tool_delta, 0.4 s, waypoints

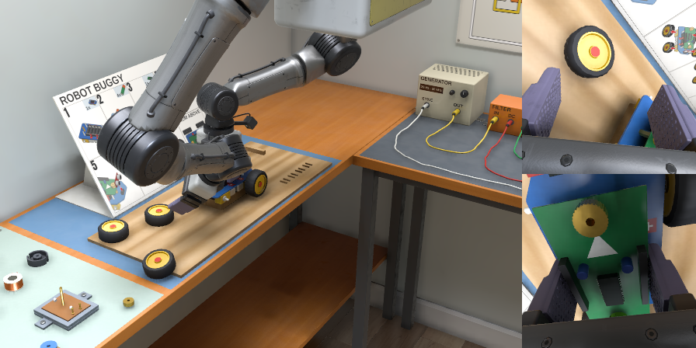R -100 746 1532, 1 100 -1, 82 -1 -57, 63. L -177 727 1404, -63 64 43, 10 -48 87, 82. Base. Camera 1672, 0 44 90, 100 1 0

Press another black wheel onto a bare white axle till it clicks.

R500500500500500500485 L529508538504510553500 B500500500
